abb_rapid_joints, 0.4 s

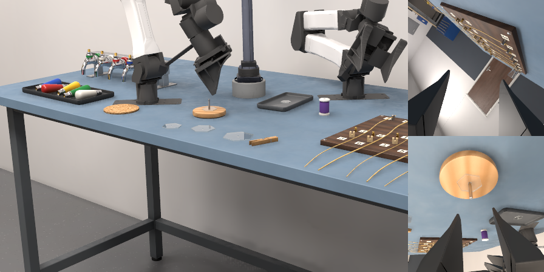R joints 42 -18 133 42 70 -40, 222 -109 71, 4 50 -86, -100 7 -1, 48. L joints -25 -83 167 26 64 17, 268 304 110, 95 -3 -30, -10 91 -41, 75. Camera 1998 -108 461, -96 -1 -28, -1 100 -3
T_ROB_R: MoveAbsJ [42.4,-18.3,132.9,42.4,69.9,-39.7], vmax, fine, tool0;
T_ROB_R: g_MoveTo 48.1;
T_ROB_L: MoveAbsJ [-25.1,-82.8,166.6,25.7,64.3,16.7], vmax, fine, tool0;
T_ROB_L: g_MoveTo 75.0;

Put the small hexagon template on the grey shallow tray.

T_ROB_R: MoveAbsJ [40.9,-18.2,134.2,41.6,69.2,-41.5], vmax, fine, tool0;
